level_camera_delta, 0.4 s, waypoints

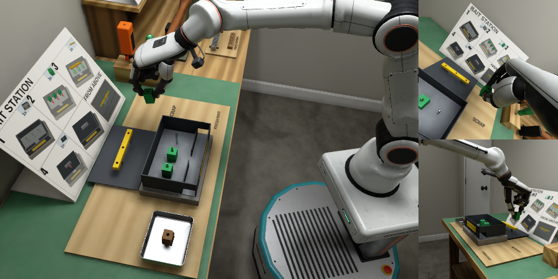R -123 684 719, -7 100 0, -100 -7 6, 3, tips 21 59 176, 22 102 177, 9 64 89, -15 61 79, -31 59 72. Base. Camera 852, 5 78 63, 100 -6 0

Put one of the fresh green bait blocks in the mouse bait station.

R579519405500513498497t501510497i501491499m500500500r500500500l501500500
